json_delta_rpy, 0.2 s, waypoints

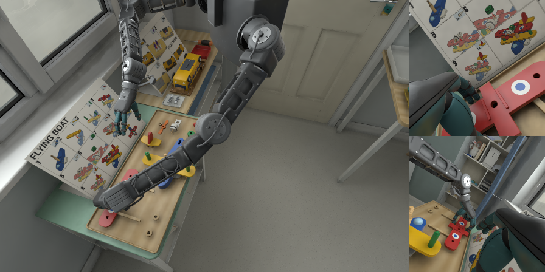R 547 124 167, 17 28 -94, 68 67 32, 96, tips 15 -12 123, 23 106 124, 6 106 125, -10 41 66. L 709 352 22, 1 0 -100, -74 68 0, 67, tips 15 -6 124, 23 -88 126, 7 -88 125, -10 -40 66. Base. Camera 500 781 867, -23 -55 -81, -91 42 -3

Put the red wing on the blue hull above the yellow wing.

{"right": {"position": {"x": 0.0, "y": -0.1, "z": 0.0}, "thumb": {"thumb_x": -0.1, "thumb_y": 0.3, "thumb_z": 0.1}, "index": {"index_x": -0.6, "index_y": 0.1, "index_z": -0.1}, "middle": {"middle_x": -0.4, "middle_y": 0.0, "middle_z": 0.0}, "ring": {"ring_x": 0.0, "ring_y": 0.0, "ring_z": -0.1}}, "left": {"position": {"x": 0.1, "y": 0.1, "z": 0.7}, "grip": 0.46, "thumb": {"thumb_x": 0.0, "thumb_y": -13.0, "thumb_z": 0.0}, "index": {"index_x": 0.0, "index_y": 11.0, "index_z": 0.0}, "middle": {"middle_x": 0.0, "middle_y": 12.0, "middle_z": 0.0}, "ring": {"ring_x": 0.0, "ring_y": 0.0, "ring_z": 0.1}}, "base": {"forward": -0.2, "left": 0.1, "turn_left": 0.0}}
